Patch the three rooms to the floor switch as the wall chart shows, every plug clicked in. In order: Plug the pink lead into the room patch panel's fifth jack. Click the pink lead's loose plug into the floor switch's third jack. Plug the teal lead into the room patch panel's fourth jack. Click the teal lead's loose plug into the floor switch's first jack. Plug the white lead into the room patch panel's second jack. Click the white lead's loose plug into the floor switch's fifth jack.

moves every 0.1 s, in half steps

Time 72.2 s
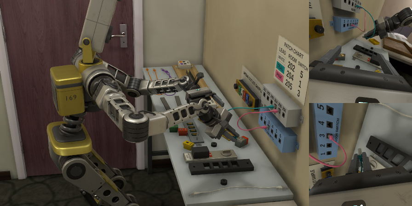C524 R581696606572568516456562434012e485655552 L563689659544515411410500456110e476698738

R520474533442440467500
R525472540442444467500
R535468553442448467500
R542464560442452467500e549520524
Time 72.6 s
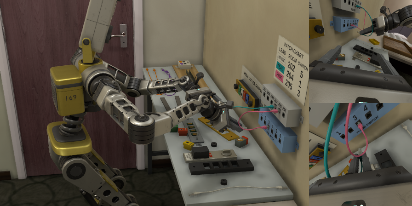C524 R586690615579558519497535406012e490658554 L563689659544515411410500456110e476698738

R543470554451460472500
R541476538462470478500
R540488522473480486500
R538494510482486491500
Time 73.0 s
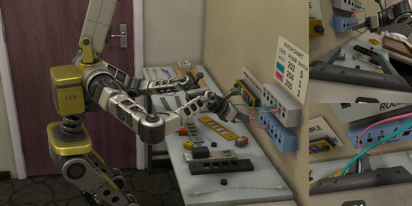C524 R596685624583551522524503403012e499661560 L563689659544515411410500456110e476698738

R523498504
hold
hold
hold
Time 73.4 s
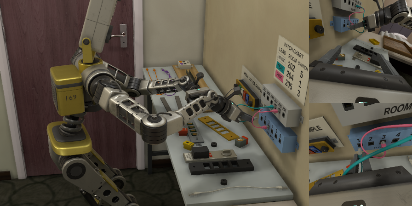C524 R598685624584550523526500403012e501662561 L563689659544515411410500456110e476698738

R508502501500498500500
R516502501500496502500
R518502501
R514500502
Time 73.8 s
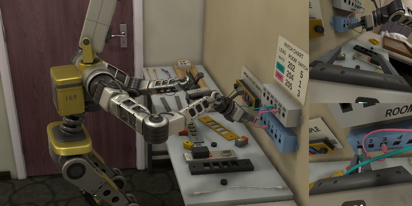C524 R601685624583551524528501404012e502662562 L563689659544515411410500456110e476698738

R514500502
R514500502
R509504503
R506506501
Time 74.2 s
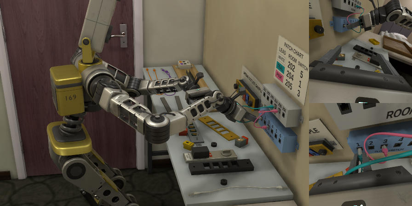C524 R603685624583551524528501404012e503663564 L563689658544515411410500456110e476698738

R508508501
R508508499
R505506495
R503506491
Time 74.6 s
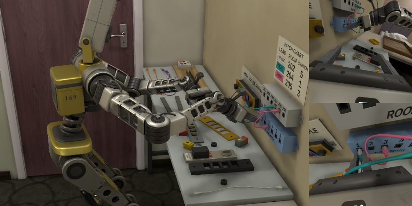C524 R603686624583550525528501404012e503663564 L563689659544515411410500456110e476698738

R502506489
R504504487
R504504485
hold
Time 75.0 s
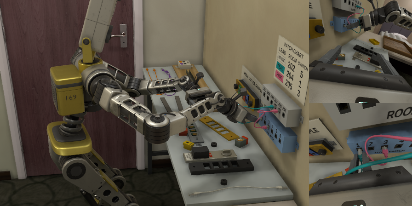C524 R604686624582550526530501405012e503663563 L563689659544515411410500456110e476698738

hold
R504504487500506502505
R503502493
R504502497498508502500
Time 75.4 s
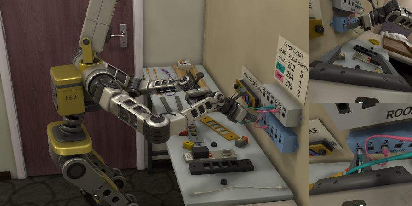C524 R603686624583551525528501404013e503663564 L563689659544515411410500456110e476698738

R504500501498508502500
R503498504499506504500
R503498506501508508500
R502496510502510510500
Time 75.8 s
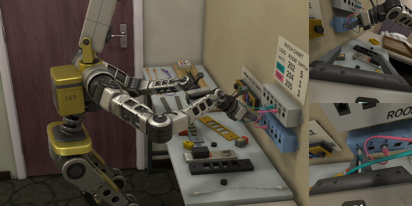C524 R604686625582554521523502403013e505663565 L563689658544515411410500456110e476698738

R501496508504510513500
R501496506507510517500
R501498504500508514500
R502498502491504510500
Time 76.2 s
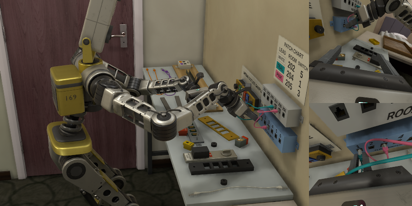C524 R604685625576563514515504401013e509663569 L563689659544515411410500456110e476698738

R502500502482502503500
R500500500480500499500
R500500500484500499500
R502500500
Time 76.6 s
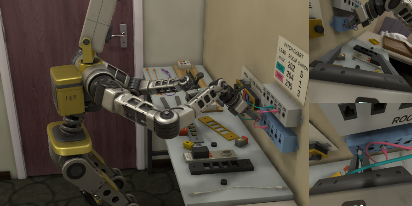C524 R604685625576565507514493401013e512663572 L563689659544515411410500456110e476698738

R506500501500498500500
R511498502510498500500
R514498502512500500500
R512498502510502500500
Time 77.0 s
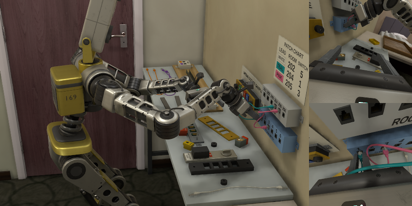C524 R606685625575565510515498401013e512663572 L563689659544515411410500456110e476698738

R511498502508500499500
R514498502
R519498503
R523498502502500498500
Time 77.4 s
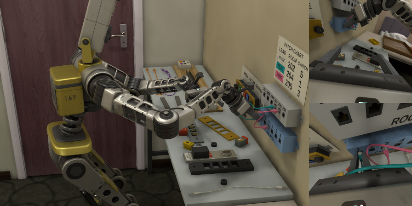C524 R606685625574566512515501401013e512663572 L562689658544515411410500456110e476698738

R502502500500500500500
R502500500501500496500
hold
R504500501
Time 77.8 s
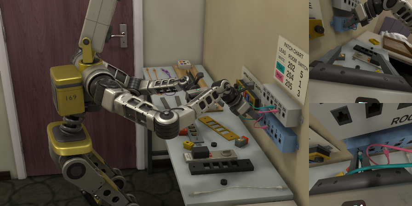C524 R606685625575566512515501401013e512663572 L563689659544515411410500456110e476698738

hold
hold
R498498500
R494498499
R492498499
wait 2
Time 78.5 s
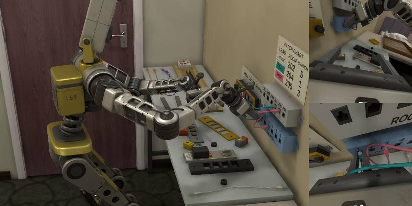C524 R606685625575565512515501401013e511663571 L563689659544515411410500456110e476698738

R496498499500500500513
R498498500
hold
hold
hold
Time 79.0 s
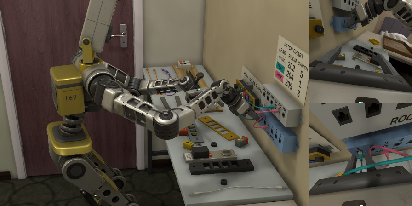C524 R605685625575565512515501401026e511663571 L563689659544515411410500456110e476698738

hold
R485488496
R470474489
R463464474
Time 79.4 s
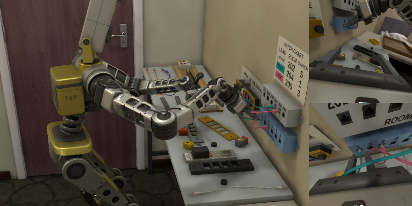C524 R601681624575565512515501401026e510662569 L563689659544515411410500456110e476698738

R467466459
R469468446
R466464445
R453456451
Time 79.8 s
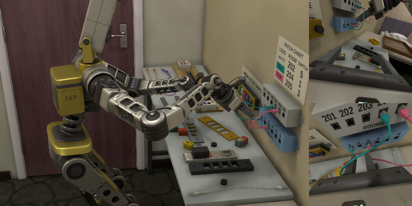C524 R594673613575565512515501401026e501659561 L563689659544515411410500456110e476698738

R439454462
R418460471
R407472477504504501503
R425488474519518505503
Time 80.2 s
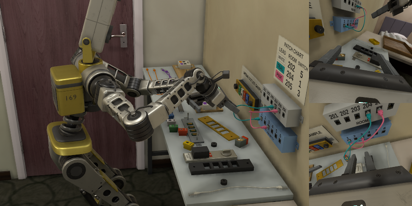C524 R576666606576564512512504401026e488654553 L563689659544515411410500456110e476698738

R457498471534534509503
R490506467547548512503
R510510462557556515503
R518514461561562516503
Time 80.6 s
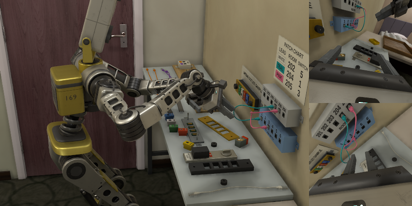C524 R574667599573568509475539411029e481653550 L563689659544515411410500456110e476698738

R520516460561564516500
R520520460559566514500
R519522458559566512500
R518526461559566510500
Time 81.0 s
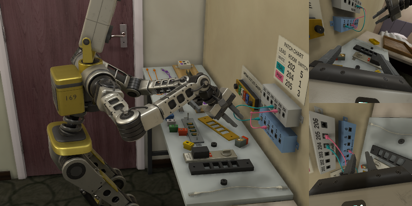C524 R578671590569572505436565458029e482653551 L563689659544515411410500456110e476698738

R518528461557568511500
R518532461557570511500
R518536461557570511500
R518538461554570509500
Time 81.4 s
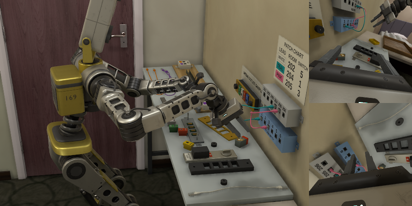C524 R582679581565576502426563523029e483653551 L563689659544515411410500456110e476698738

R520540462554570509500
R520546460554570507500
R518550461552572508500
R518552461550574508500
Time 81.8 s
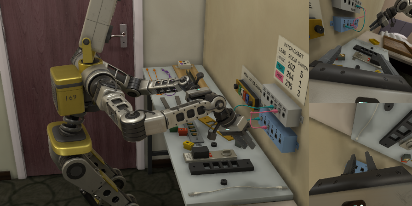C524 R586687574561579500446542573029e484654552 L563689659544515411410500456110e476698738

R520554464548572506500
R534560470543564505500
R549562480537556504500
R566566493529544503500e565528536
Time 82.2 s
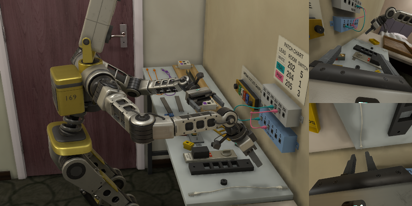C524 R595702567556583497491509599029e491658555 L563689659544515411410500456110e476698738

R574564504520532501500e573526547
R564548508512522500500
R544534507506514501500
R523516502504508499500
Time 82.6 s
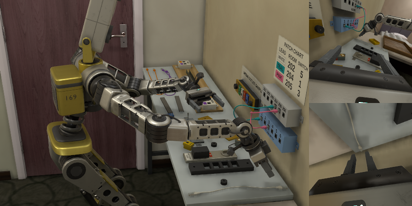C524 R607712569555583497506500600029e504663564 L563689659544515411410500456110e476698738

hold
hold
hold
R512516498498496500497
R524532496498492502496
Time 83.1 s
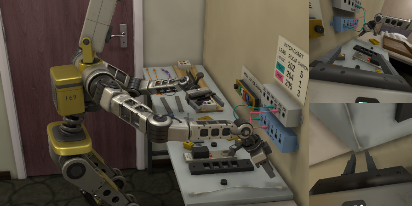C524 R607712568556583497507499600029e506664566 L563689659544515411410500456110e476698738

R532540495498492502500
R534540494498492502500
R528538497
R522532498500498500500
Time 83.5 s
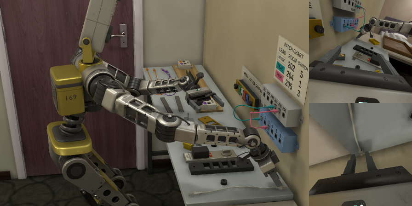C524 R614721567554584499501500600029e514668575 L563689659544515411410500456110e476698738

R518526497
R514522500
R510514500
hold
